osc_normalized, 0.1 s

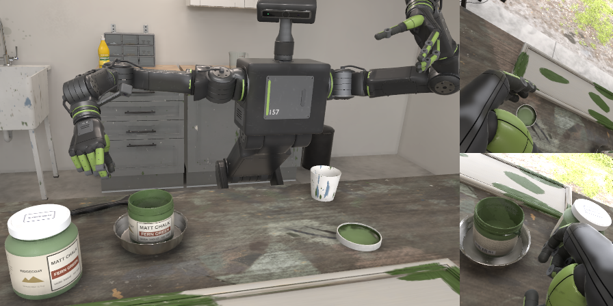R 442 -544 907, 14 30 -94, 99 -9 12, 23, tips 16 19 107, 17 70 107, 6 43 74, -10 40 66, -21 39 59. L 469 105 1201, 18 -86 -47, -85 -38 36, 96, tips 15 12 123, 21 -106 124, 4 -106 125, -13 -107 122, -28 -104 102. Camera 1247 -472 1251, -91 22 -34, 22 97 4

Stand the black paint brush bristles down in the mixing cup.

[-0.040, -0.007, -0.034, -0.086, 0.013, 0.059, 0.55, 0.000, 0.000, 0.000, 0.003, 0.006, -0.001, 0.000, 0.000, 0.000, 0.000, 0.000, 0.000, 0.000, 0.000, 0.000, 0.000, 0.000, 0.000, 0.000, 0.000, 0.000, -1.00, 0.000, 0.000, 0.000, 0.000, 0.000, 0.000, 0.000, 0.000, 0.000, 0.000, 0.000, 0.000, 0.000, 0.000, 0.000]
